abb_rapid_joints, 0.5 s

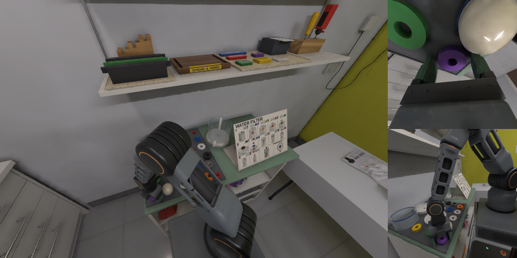R joints -41 35 122 2 23 88, 339 248 27, -1 1 -100, -74 -67 0, 73. Torso joints 511. Base. Camera 18 139 744, 69 -25 -68, -33 -94 0
MoveAbsJ [-41.2,35.0,122.1,1.7,23.0,87.8], vmax, fine, tool0;
g_MoveTo 72.6;
Set_torso [510.9];
Set_base [0.0,0.0,0.0];

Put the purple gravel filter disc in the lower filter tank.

MoveAbsJ [-41.3,35.7,121.9,1.7,22.4,87.8], vmax, fine, tool0;
g_MoveTo 44.6;
Set_base [0.2,0.0,0.0];
